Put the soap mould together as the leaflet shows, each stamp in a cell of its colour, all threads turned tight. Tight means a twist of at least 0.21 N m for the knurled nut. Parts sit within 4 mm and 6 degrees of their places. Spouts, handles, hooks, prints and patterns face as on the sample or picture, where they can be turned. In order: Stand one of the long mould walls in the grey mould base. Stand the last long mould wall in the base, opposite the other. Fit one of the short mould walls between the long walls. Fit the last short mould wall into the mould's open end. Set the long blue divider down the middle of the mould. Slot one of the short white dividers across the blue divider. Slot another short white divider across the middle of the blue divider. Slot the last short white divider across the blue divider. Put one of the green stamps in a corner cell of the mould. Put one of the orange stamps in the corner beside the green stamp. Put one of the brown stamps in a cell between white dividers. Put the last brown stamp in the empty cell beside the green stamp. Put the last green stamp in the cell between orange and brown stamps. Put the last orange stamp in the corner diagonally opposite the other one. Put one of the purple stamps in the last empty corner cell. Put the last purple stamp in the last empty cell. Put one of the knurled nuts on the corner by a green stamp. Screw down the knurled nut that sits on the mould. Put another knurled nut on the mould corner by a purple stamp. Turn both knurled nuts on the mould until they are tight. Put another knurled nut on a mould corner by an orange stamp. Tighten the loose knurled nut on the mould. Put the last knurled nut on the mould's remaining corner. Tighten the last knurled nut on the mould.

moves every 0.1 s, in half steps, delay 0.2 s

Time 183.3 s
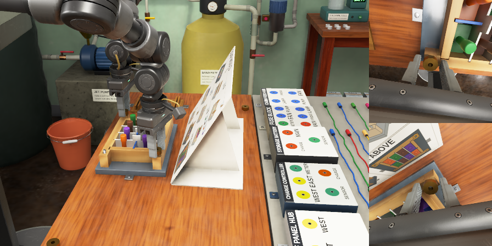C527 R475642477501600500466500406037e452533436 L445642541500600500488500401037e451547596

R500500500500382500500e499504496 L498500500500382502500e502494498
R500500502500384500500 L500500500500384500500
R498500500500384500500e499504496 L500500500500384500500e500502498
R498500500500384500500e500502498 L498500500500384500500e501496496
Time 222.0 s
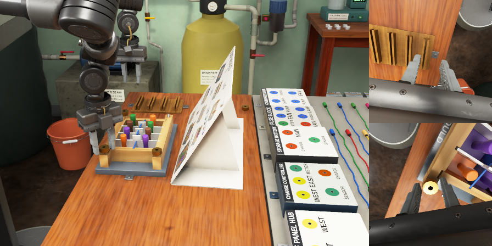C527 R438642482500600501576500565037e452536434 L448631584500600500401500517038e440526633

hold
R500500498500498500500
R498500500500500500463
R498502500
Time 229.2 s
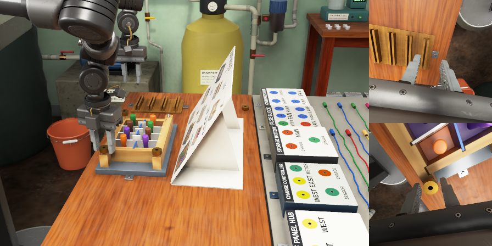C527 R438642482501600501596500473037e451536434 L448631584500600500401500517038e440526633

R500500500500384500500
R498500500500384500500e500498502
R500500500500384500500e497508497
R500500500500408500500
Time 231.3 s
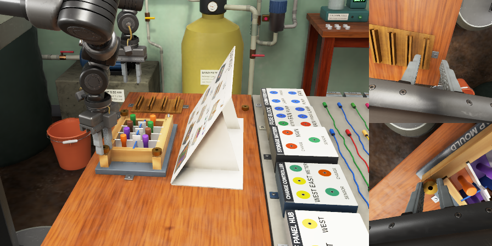C527 R438642482500600501554500584025e451537433 L448631584500600500401500517038e440526633

R500502500500618500500
R500502500500618500500
R500502500500618500500e497514497
R500502500500618500500
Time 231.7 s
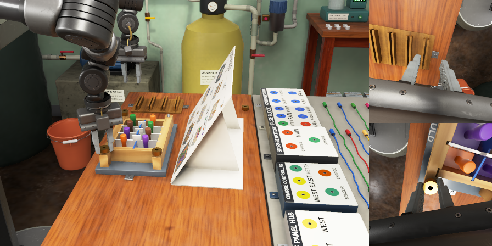C527 R438642482500600501596500528025e450540431 L448631584500600500401500517038e440526633

R500502500500618500500
R500502500500616500500
R500502500500618500500e498512498
R500502500500618500500
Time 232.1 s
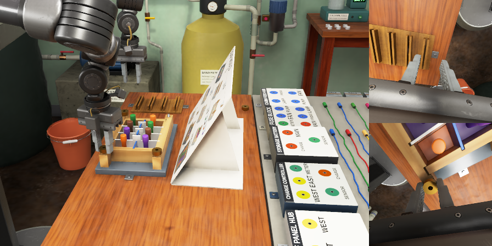C527 R438642482501600500588500453025e450543430 L448631584500600500401500517038e440526633

R500502500502618500500
R500500500502618500500
R500500500502616500500e497508497
R500500500502616500500
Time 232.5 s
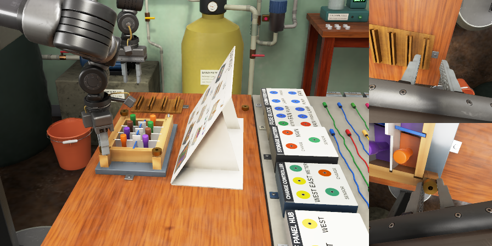C527 R438642482501600500528500404025e449545429 L448631584500600500401500517038e440526633

R500500500502614500500
R500500500502616500500
R500500500502616500500e500494502
R500500500502616500500
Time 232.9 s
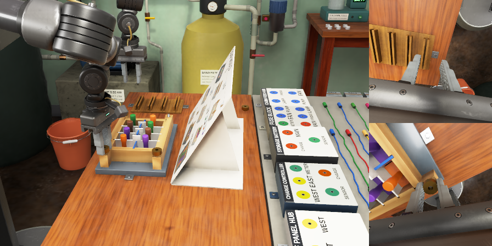C527 R438642482500600499451499413025e449547428 L448631584500600500401500517038e440526633

R500500500500616500500e500498502
R500500500500618498500
R500500500500618498500
R500500500500616498500e502494502
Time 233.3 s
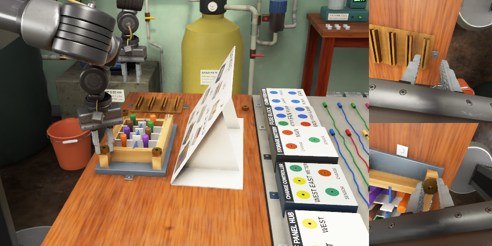C527 R438643482500600499404499472025e449547428 L448631584500600500401500517038e440526633

R500500500500616498500e505484505
R500500500500616498500
R500500500500618498500
R500500500500616498500e497510495
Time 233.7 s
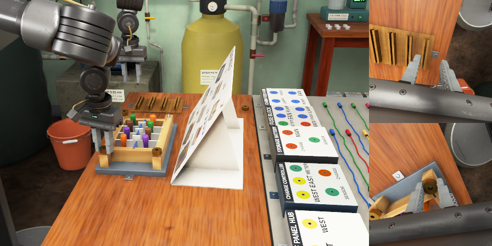C527 R438643482499600500412499548025e449547428 L448630584500600500401500517038e440526633

R500500500500592498500
R500500500500550498500
hold
hold
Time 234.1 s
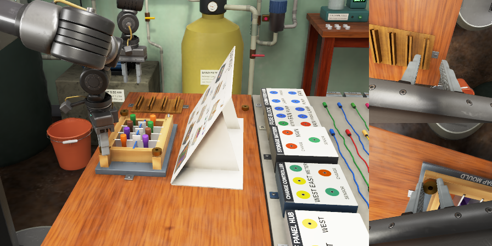C527 R438643482499600500468500595025e448549427 L448631584500600500401500517038e440526633

hold
R500500500500500500512
hold
hold
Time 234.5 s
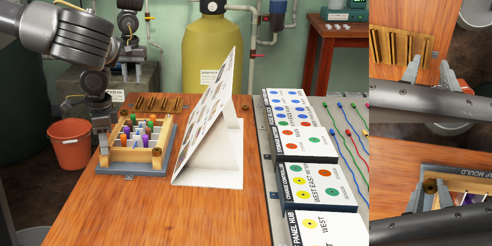C527 R438643482499600500475500597025e448549427 L448631584500600500401500517038e440526633

hold
R500498500500476498500
R500498500500434498500
R500500500500400500500
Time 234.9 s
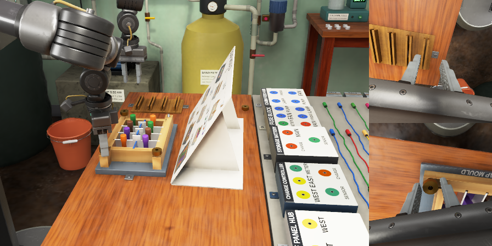C527 R438643482499600500475500597037e448549427 L448631584500600500401500517038e440526633

R500500500500386500500e506484507
R500500500500384500500
R500498500500384500500
R500500498498384500500
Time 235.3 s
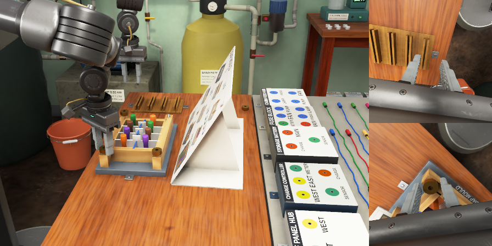C527 R438643482500600500421500561037e448548428 L448631584500600500401500517038e440526633

R500500500500384500500e505486511
R500500500500382500500
R500500500500382500500
R498500500500384500500e504486509
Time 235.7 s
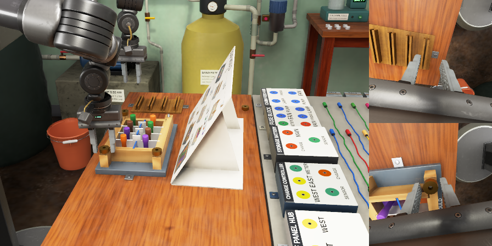C527 R438643482500600499401500488037e449545429 L448631584500600500401500517038e440526633

R500500500500384500500
R500498500500384498500
R500500500500384498500e504486509
R500500500500384500500
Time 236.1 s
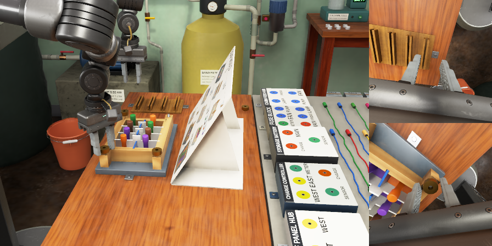C527 R438643482500600500439500421037e450542431 L448631584500600500401500517038e440526633

R500500500500384500500
R500498500500382500500
R498500500500382500500e504484507
R500500500500382500500
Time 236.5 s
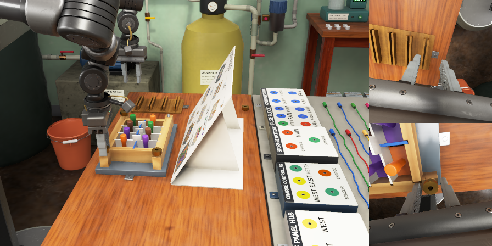C527 R438642482501600500512500401037e451540432 L448631584500600500401500517038e440526633

R500500500500384500500
R500500500500408500500
R500500500500450500500
hold
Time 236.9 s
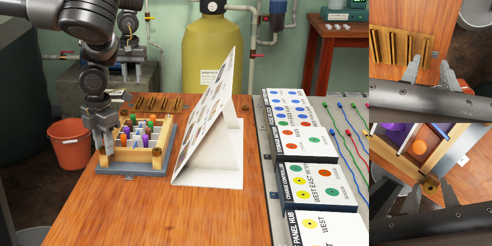C527 R438643482501600501579500438037e451537433 L448631584500600500401500517038e440526633

hold
R500500500500500500463
hold
hold
hold
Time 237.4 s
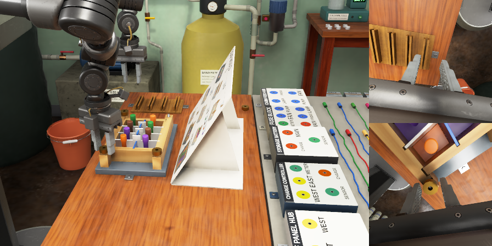C527 R438643482501600501586500449037e451536434 L448631584500600500401500517038e440526633

R500500498
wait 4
R500502498
R500502498500522500500
R500502498500562500500e500502500
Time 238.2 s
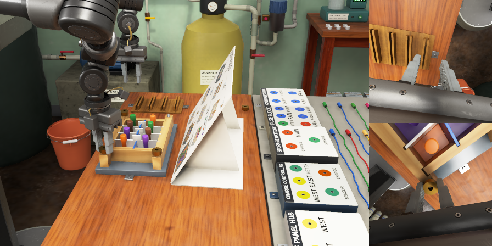C527 R438643482500600501586500449025e451536434 L448631584500600500401500517038e440526633

R500502498500594500500
R500502498500608500500
R500502498500610500500
R498502498500610500500
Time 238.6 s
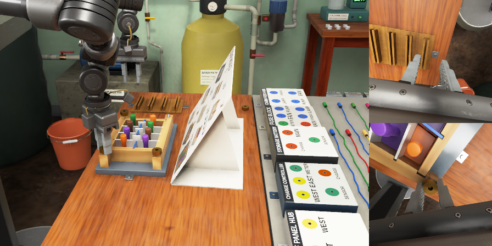C527 R438643482501600500557500418025e451537433 L448631584500600500401500517038e440526633

R498502500500610500500e499512494
R498502500500610500500
R498502500500610500500
R498502500500610500500
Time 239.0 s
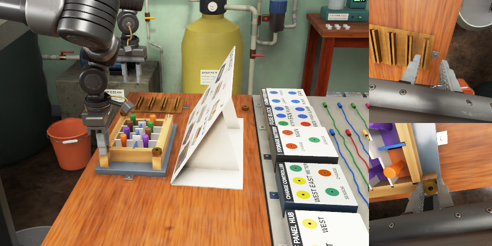C527 R439643482501600500487500401025e451540432 L448631584500600500401500517038e440526633

R498502500500610500500e497514497
R498500500500610500500
R498500500502612500500
R498500500502610500500e494514493
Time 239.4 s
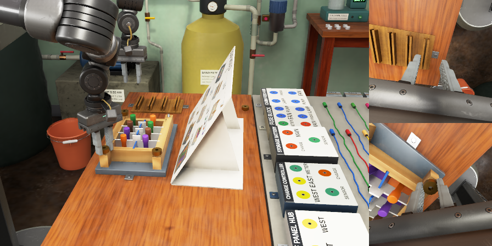C527 R438643481500600499424500436025e450543431 L448631584500600500401500517038e440526633

R498500502502588500500
R500500502502548500500
hold
hold
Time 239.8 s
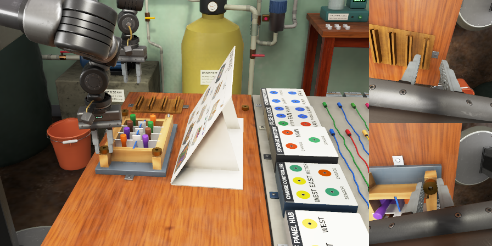C527 R438643481500600499400500495025e449545430 L448631584500600500401500517038e440526633

hold
R500500502502536500500
R500500502502570500500
R500500502502592500500e496508493
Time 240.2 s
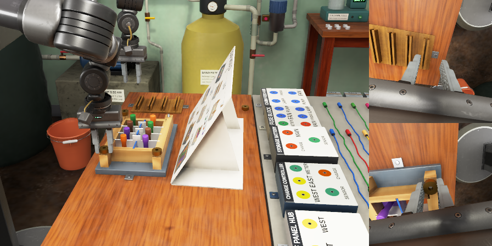C527 R438643481500600499400500499025e449545429 L448631584500600500401500517038e440526633

R500500502502586500500
R500500502500560500500
hold
hold
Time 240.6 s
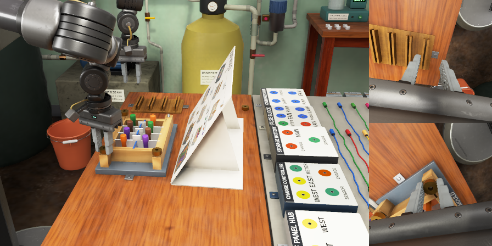C527 R438643481499600500414500551025e449547429 L448631584500600500401500517038e440526633

hold
R500500500500504500513 L523500501500486500506
L548502503500470500500
L573502504500454500500
